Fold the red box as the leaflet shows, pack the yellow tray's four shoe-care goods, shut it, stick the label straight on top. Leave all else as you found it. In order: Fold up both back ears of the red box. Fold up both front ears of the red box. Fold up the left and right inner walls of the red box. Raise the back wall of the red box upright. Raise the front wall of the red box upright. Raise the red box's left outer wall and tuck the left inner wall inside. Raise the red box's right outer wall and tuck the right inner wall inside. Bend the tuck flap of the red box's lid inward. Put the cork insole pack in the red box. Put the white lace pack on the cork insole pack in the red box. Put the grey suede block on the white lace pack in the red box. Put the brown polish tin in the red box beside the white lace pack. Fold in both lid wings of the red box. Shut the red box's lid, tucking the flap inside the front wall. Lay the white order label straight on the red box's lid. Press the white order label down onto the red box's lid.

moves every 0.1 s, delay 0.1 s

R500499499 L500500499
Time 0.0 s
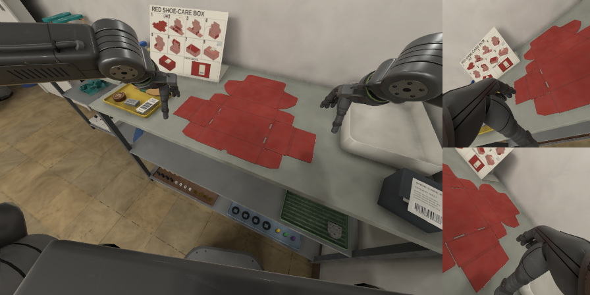C553 R575574332500600500513500599080t513490603i518589604m503590605r489590602l476588586e624530253 L466574345501600500487500401081t513510603i518411604m503410605r489410602l476412586e394524288 E507553

R500498499 L500498499
R500495499e500495501 L500495499e501495501
R500489499e500489501 L499489499e500490501
R499483499e500483501 L499483499e500483501
R499477499e500477501 L499477498e500477501
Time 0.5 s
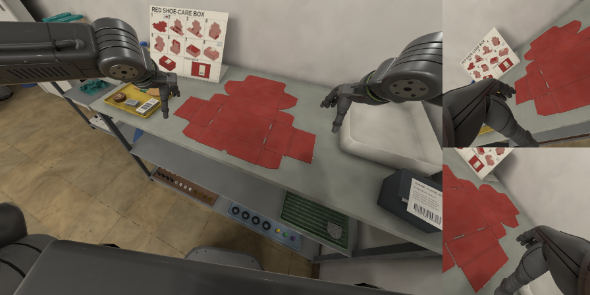C553 R575574332500600500513500599080t513490603i518589604m503590605r489590602l476588586e624530253 L466574345501600500487500401081t513510603i518411604m503410605r489410602l476412586e394524288 E507553

R499472499e499473501 L500472499e501472500
R500466499e499471500 L500466499e501471500
R500467499e499472500 L500468499e501472500
R500469499e500473500 L500469499e501474500
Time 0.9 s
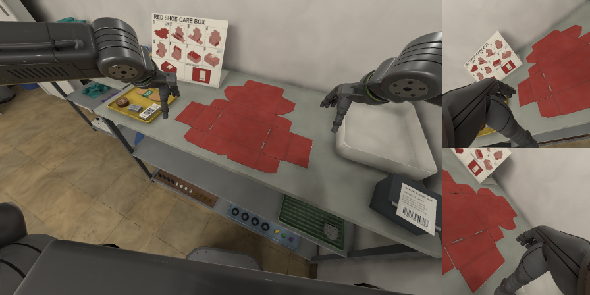C553 R575574332500600500513500599080t513490603i518589604m503590605r489590602l476588586e624529253 L466574345501600500487500401081t513510603i518411604m503410605r489410602l476412586e394523288 E507553

R500474499e500474501 L500473499e501475501
R500474499e500474501 L500473499e501474501
R500473499e500473501 L500473499e500473501
R500471499e500472501 L500471499e500472501
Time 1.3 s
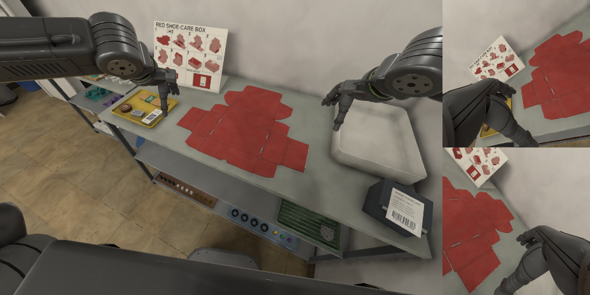C553 R575573332500600500513500599080t513490603i518589604m503590605r489590602l476588586e624530253 L466572345501600500487500401081t513510603i518411604m503410605r489410602l476412586e394523288 E507553

R500470498e500471501 L500470499e500471501
R499470498e500470501 L499470499e501470501
R499470499e499470501 L499470499e501470500
R499471499e499472501 L499472499e501472500
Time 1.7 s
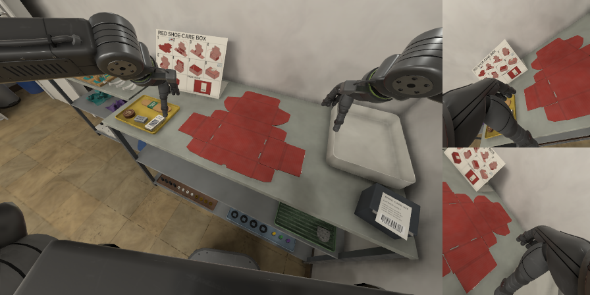C553 R575573332500600500513500599080t513490603i518589604m503590605r489590602l476588586e624530253 L466572345501600500487500401081t513510603i518411604m503410605r489410602l476412586e394524288 E507553

R500473499e499474501 L500473499e501474501
R500474499e500475501 L500475499e501475501
R500475499e500475501 L500475499e501475501
R500474499e500475501 L500474498e500475501
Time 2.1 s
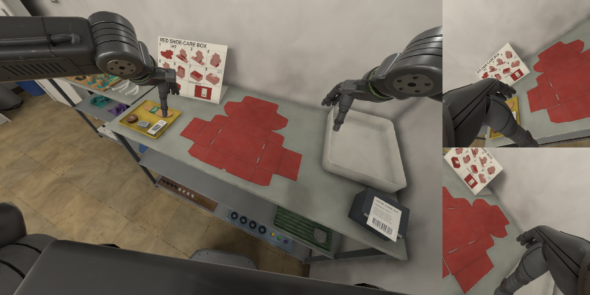C553 R575572332500600500513500599080t513490603i518589604m503590605r489590602l476588586e624530253 L466572345501600500487500401081t513510603i518411604m503410605r489410602l476412586e394523288 E507553

R500474499e500473501 L500473498e500474501
R500472499e500472501 L500472498e500473501
R500472499e500472501 L500472499e501472501
R499471499e500472501 L500472499e501472501
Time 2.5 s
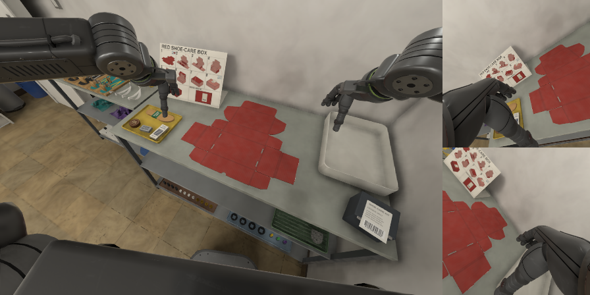C553 R575573332500600500513500599080t513490603i518589604m503590605r489590602l476588586e624530253 L466572345501600500487500401081t513510603i518411604m503410605r489410602l476412586e394524288 E507553

R499472498e500472501 L499472499e501472501
R499472498e500471501 L499472499e501472501
R500475498e500472501 L499475499e500472501
R500480499e500475501 L500480499e501475502
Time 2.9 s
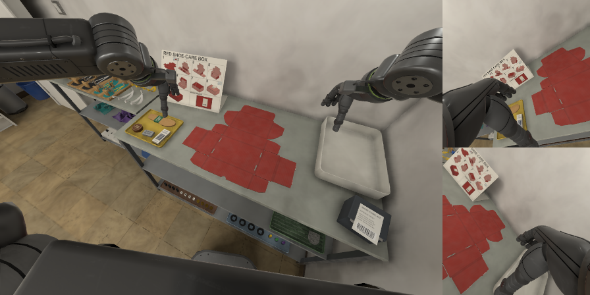C553 R575573332500600500513500599080t513490603i518589604m503590605r489590602l476588586e624530253 L466572345501600500487500401081t513510603i518411604m503410605r489410602l476412586e394524288 E507553

R500486499e500482501 L500486499e501482502
R500492499
hold
hold
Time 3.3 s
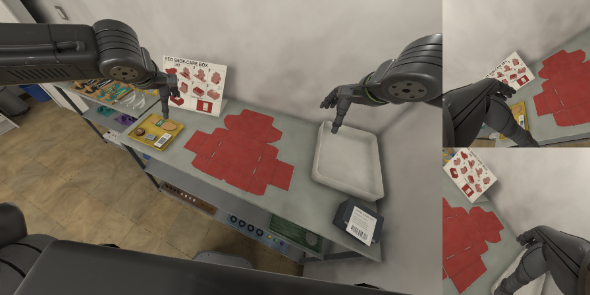C553 R575575332500600500513500599080t513490603i518589604m503590605r489590602l476588586e624531253 L466574345501600500487500401081t513510603i518411604m503410605r489410602l476412586e394524288 E507553

hold
B502503496
B506513485
L499499499 B513526469
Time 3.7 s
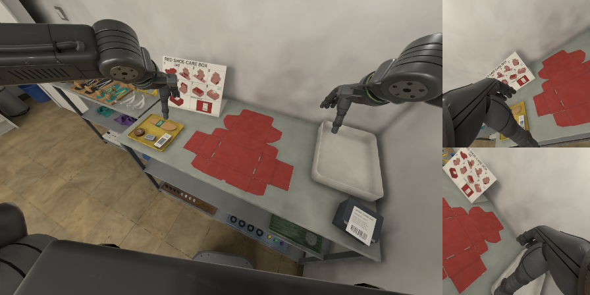C553 R575575332500600500513500599080t513490603i518589604m503590605r489590602l476588586e624531253 L466574345501600500487500401081t513510603i518411604m503410605r489410602l476412586e394524288 E507553

B520539454
B526548443
B529553437
B530553435
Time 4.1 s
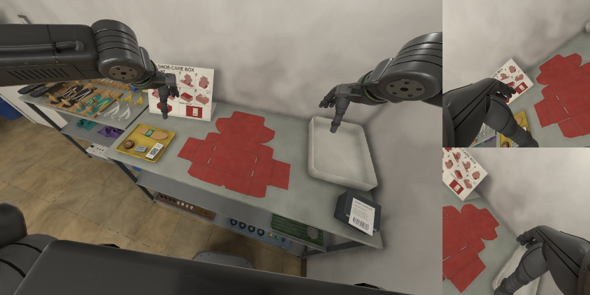C553 R574574333500600500513500599080t513490603i518589604m503590605r489590602l476588586e622530255 L465574346500600500487500401081t513510603i518411604m503410605r489410602l476412586e393524289 E507553

B528550439
B524543448
B517532461
B510519477
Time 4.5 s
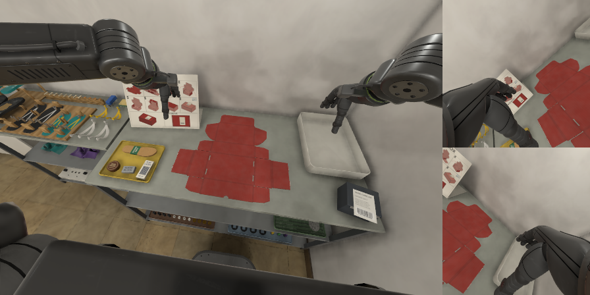C553 R575574332500600500513500599080t513490603i518589604m503590605r489590602l476588586e626530252 L466574345501600499487499401081t513510603i518411604m503410605r489410602l476412586e396524285 E507553

hold
hold
hold
hold
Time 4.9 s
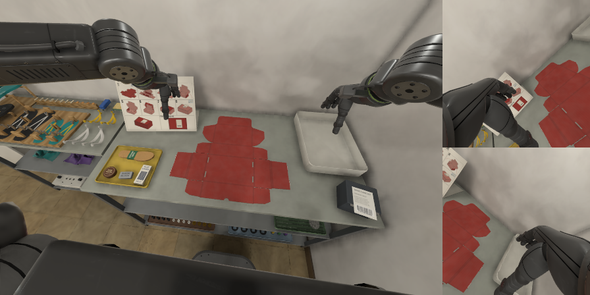C553 R575574331500600500513500599080t513490603i518589604m503590605r489590602l476588586e624531252 L466574345501600500487500401081t513510603i518411604m503410605r489410602l476412586e394524288 E507553

hold
hold
hold
hold
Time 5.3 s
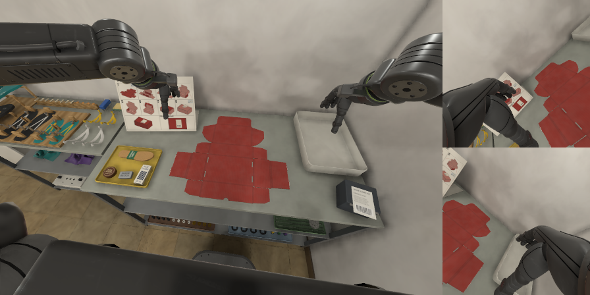C553 R575574332500600500513500599080t513490603i518589604m503590605r489590602l476588586e624530253 L466574345501600500487500401081t513510603i518411604m503410605r489410602l476412586e394524288 E507553

hold
hold
hold
hold
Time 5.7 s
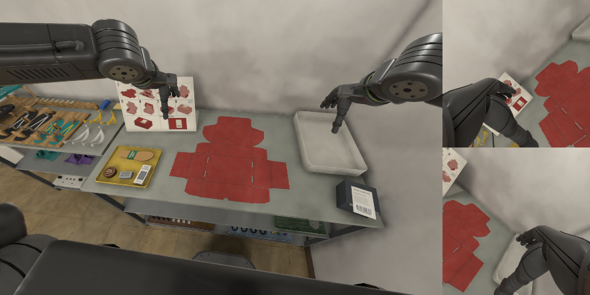C553 R575574332500600500513500599080t513490603i518589604m503590605r489590602l476588586e624531253 L466574345501600500487500401081t513510603i518411604m503410605r489410602l476412586e394524288 E507553

hold
Lt500502499i500497498m500499499
Lt500509496i500490495m500493497r500497498l500499499
Lt500515491i500482489m500488493r500492496l499494496
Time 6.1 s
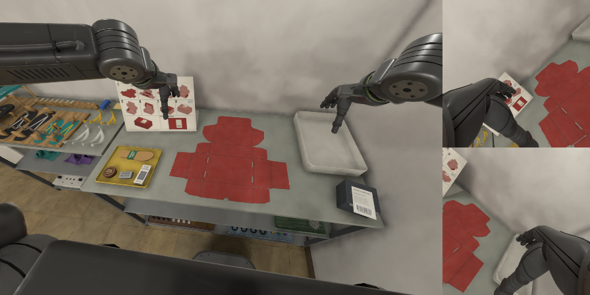C553 R575574332500600500513500599080t513490603i518589604m503590605r489590602l476588586e624530252 L466574345501600500487500401081t513512603i518410604m503410605r489410602l476412586e394524288 E507553

Lt499516489i500484489m500486491r500484490l499489491
Lt499512490i500491492m500486489r500483488l499486488
Lt500508493i500494494m500489492l498487487
Lr500493494
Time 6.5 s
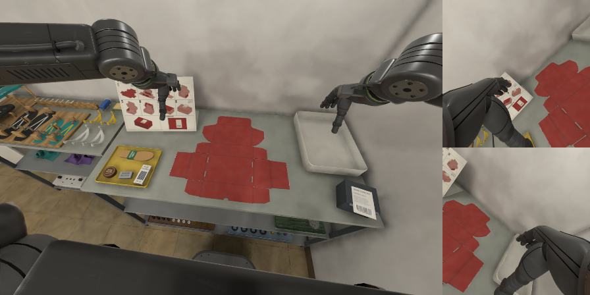C553 R575574332500600500513500599080t513490603i518589604m503590605r489590602l476588586e624530252 L466574345501600500487500401081t512528592i518393592m503394594r489394592l476402578e394524288 E507553

hold
hold
Rt500498499i500503498m500501499 Ll500499499
Rt500491496i500510495m500507497r500504498l500501499
Rt499485492i500517490m500514492r500511494l499506496
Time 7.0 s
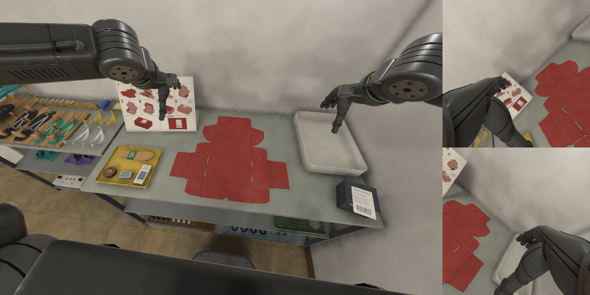C553 R575574332500600500513500599080t513489603i518589604m503590605r489590602l476588586e624530253 L466574345501600500487500401081t513531589i518390590m503389591r489389588l474395570e394524288 E507553

Rt498483489i500516489m500515490r500514491l499511491
Rt500487489i500512490m500514489r500514490l499514488
Rm500509492l498513487
Rr500508494
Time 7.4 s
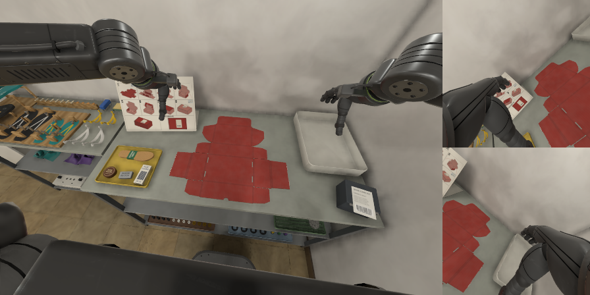C553 R575574332500600500513500599080t511474595i518605594m503603597r489601596l476594581e624530252 L466574345501600500487500401081t513532589i518390590m503389591r489389588l474395570e394524288 E507553

hold
hold
R499500499r500501499l500501498
R496500500500499500500
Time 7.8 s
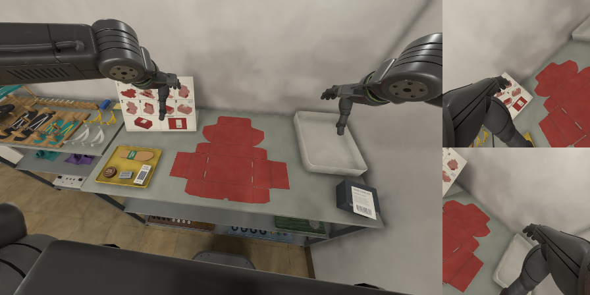C553 R575574332500600500513500599080t512469589i518610590m503610591r489611588l474605571e624530252 L466574345501600500487500401081t513532589i518390590m503389591r489389588l474395570e394524288 E507553

R491502502501497499500e497502509
R485504505501495499500e496507515
R478506507501492499500e495509519
R472508509502490500500e493514524
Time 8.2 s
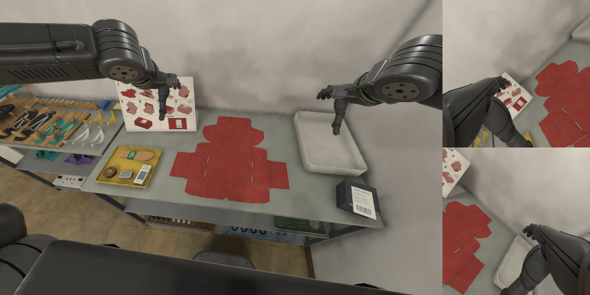C553 R572575333501600500510500600080t512469589i518610590m503610591r489611588l475604572e623531255 L466574345501600500487500401081t513532589i518390590m503389591r489389588l474395570e394524288 E507553

R465510510502488501500e492518527
R459512511503487502500e490525531
R453514510503487504500e488531533
R448515510504486507500e485539534
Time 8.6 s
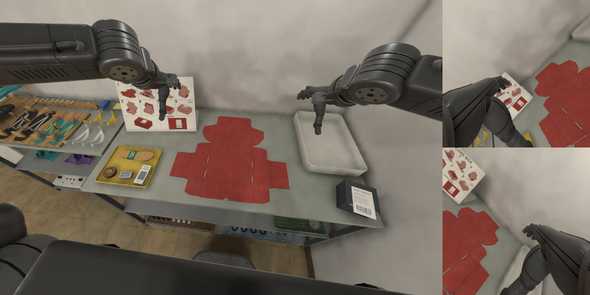C553 R561579337500600502497498600080t512469589i518610590m503610591r489611588l475604572e621536263 L466574345501600500487500401081t513532589i518390590m503389591r489389588l474395570e394524288 E507553

R445515508504486510500e484546532
R445514507504487513500e483555529 Le501501502
R447513505504490516500e480563524
R452513505504493519500e478570517
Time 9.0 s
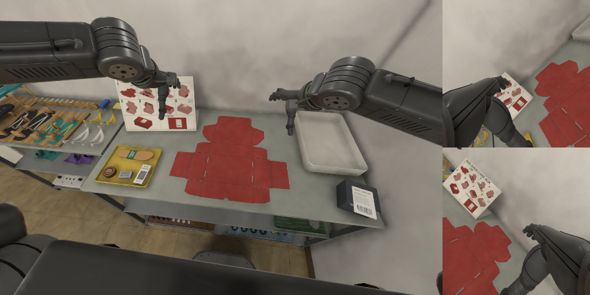C553 R543583340489599506482493598080t512469589i518610590m503610591r489611588l475604572e616549273 L466573345501600500487500401081t513532589i518390590m503389591r489389588l474395570e394524288 E507553

R459512505505496520500e477576508
R469510509507498520500e473580500
R481509514510500519500e468583491
R496510519513503516500e464584482
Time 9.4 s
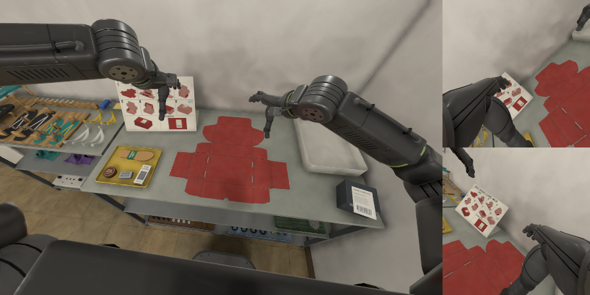C553 R530587342470595509479484596080t512469589i518610590m503610591r489611588l475604572e609573278 L466574345501600500487500401081t513532589i518390590m503389591r489389588l474395570e394524288 E507553

R512515522513508513500e460582473
R530524522512513509500e458577464
R546535518509518505500e456570456
R560548511506521501500e457562450
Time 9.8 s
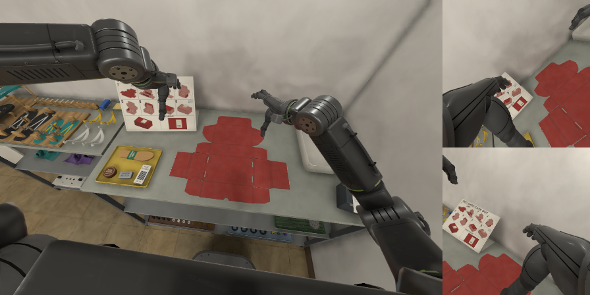C553 R532592351456586526491467594080t512469589i518610590m503610591r489611588l475604572e597599270 L466574345501600500487500401081t513532589i518390590m503389591r489389588l474395570e394524288 E507553

R568559502502523497500e458553447
R572567492497523494500e460544446
R570569482494522492500e462534449
R565567474491520491500e466525453
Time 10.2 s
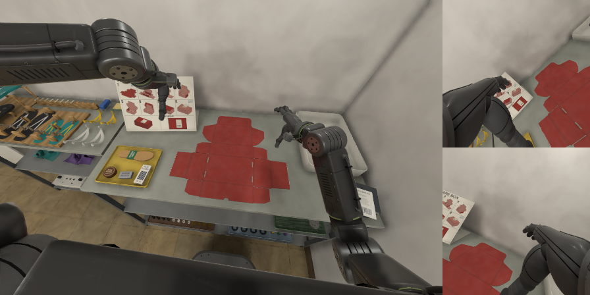C553 R554610352465586537513466593080t512469589i518610590m503610591r489611588l475604572e584618254 L466574345501600500487500401081t513532589i518390590m503389591r489389588l474395570e394524288 E507553

R556561470491517492500e471518459
R546551470491514492500e477513467
R534539475492510494500e483508476
R521524482495507495500e489505486
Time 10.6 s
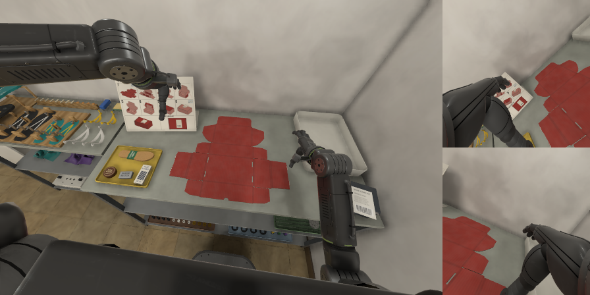C553 R573630343479592533528473592080t512469589i518610590m503610591r489611588l475604572e574625239 L466574345501600500487500401081t513532589i518390590m503389591r489389588l474395570e394524288 E507553

R511512491e494502494
R504504496
hold
hold
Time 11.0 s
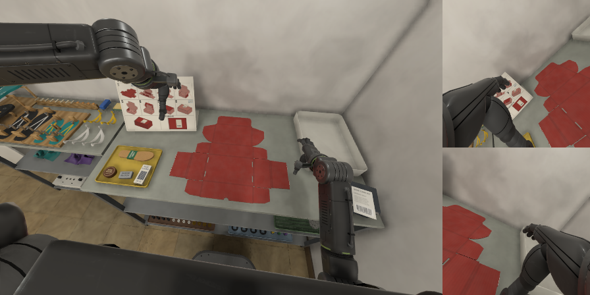C553 R577635340483594531532475592080t512469589i518610590m503610591r489611588l475604572e571626235 L466574345501600500487500401081t513532589i518390590m503389591r489389588l474395570e394524288 E507553

hold
hold
R500498499
R500498498
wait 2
R500499499
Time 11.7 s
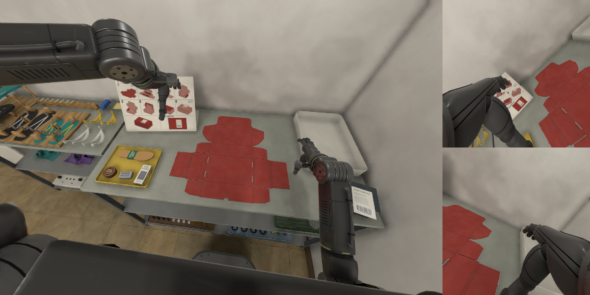C553 R577635340483594531532475592080t512469589i518610590m503610591r489611588l475604572e571626235 L466574345501600500487500401081t513532589i518390590m503389591r489389588l474395570e394524288 E507553

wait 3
L503500499501501500500
L508501501502504500500
L515502503503507501500e507505511
L522503505504511501500e510510516
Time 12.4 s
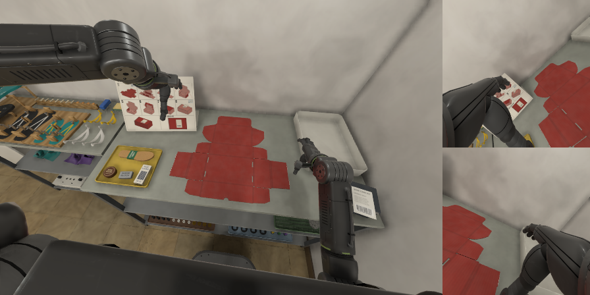C553 R577635340484594531532475592080t512469589i518610590m503610591r489611588l475604572e571626235 L467574346501600501485501401081t513532589i518390590m503389591r489389588l474395570e395524289 E507553

L530505505505514501500e511515520
L537506506506517500500e513520523
L543508506507519499500e516526526
L550508505508521497500e518533528
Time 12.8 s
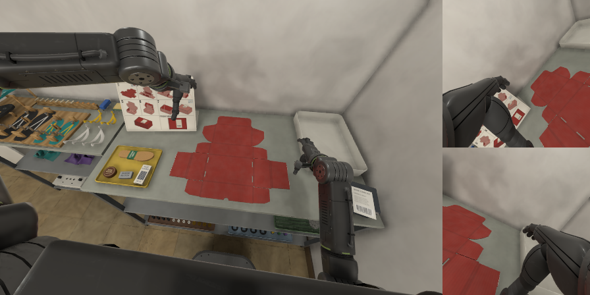C553 R577635340484594531532475592080t512469589i518610590m503610591r489611588l475604572e571626235 L477576348500600506470506405081t513532589i518390590m503389591r489389588l474395570e398528294 E507553

L554509504509523495500e520540528
L558508503510523492500e521549527
L558507502511522490500e524557525
L556505502512520487500e523565519
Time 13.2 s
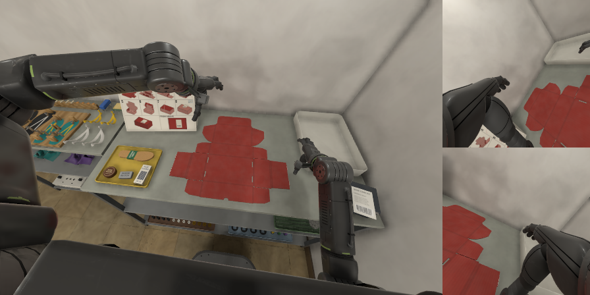C553 R577635340484594531532475592080t512469589i518610590m503610591r489611588l475604572e571626235 L495579350508599515448517416081t513532589i518390590m503389591r489389588l474395570e405540304 E507553

L550504504512517485500e524572513
L541503508512513483500e522580504
L530504513512507482500e524583496
L517505518512502481500e523585486
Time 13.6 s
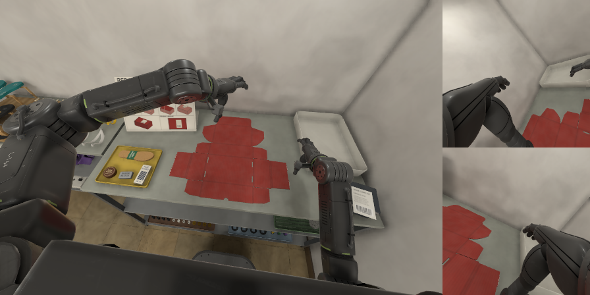C553 R577635340483594531532475592080t512469589i518610590m503610591r489611588l475604572e571626235 L511580352527593524437536431081t513532589i518390590m503389591r489389588l474395570e412561309 E507553

L505507521510496482500e526586477
L494511521507490483500e531587467
L483520519503485485500e536585458
L471533516498480488500e538580449
